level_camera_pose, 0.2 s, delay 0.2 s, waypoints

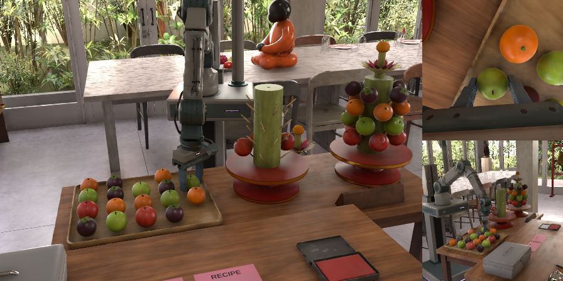R -73 558 1075, -6 100 5, -67 0 -75, 54. Base. Camera 590, -1 37 93, 100 2 0
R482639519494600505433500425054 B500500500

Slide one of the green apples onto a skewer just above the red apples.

R482639519494600505434500425047
